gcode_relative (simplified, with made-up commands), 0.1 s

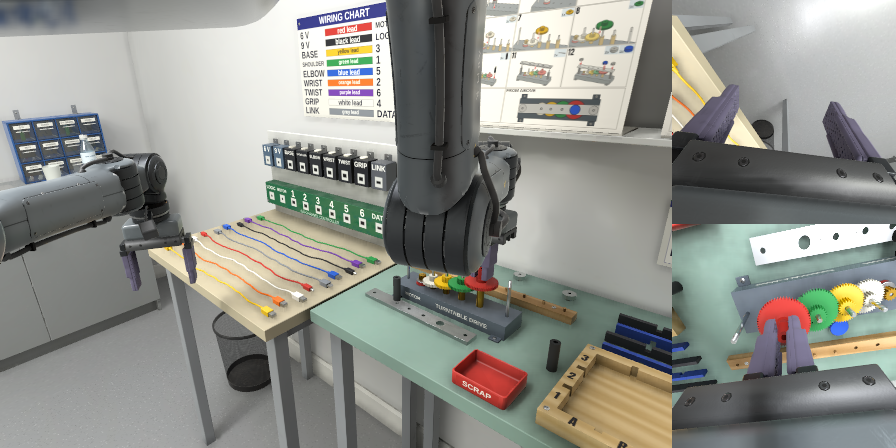R 362 -487 887, 0 0 -100, 84 54 0, 12. L 481 108 896, 0 0 -100, 0 100 0, 94. Base. Camera -295 -109 1261, 93 -15 -35, -18 -98 -5

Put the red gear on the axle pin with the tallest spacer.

T1 G91 G1 X-0.1 Y0.1 Z-2.6 A0.0 B0.0 C0.0 S0.0
